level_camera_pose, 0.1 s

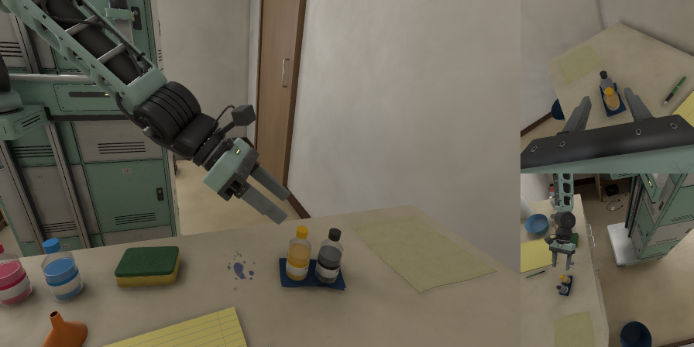R 43 219 359, 80 59 -14, -17 0 -99, 60. Camera 1166, 2 42 91, 100 -5 0
R511555340580559486483500401060

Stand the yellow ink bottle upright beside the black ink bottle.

R508548340580559487483500401060
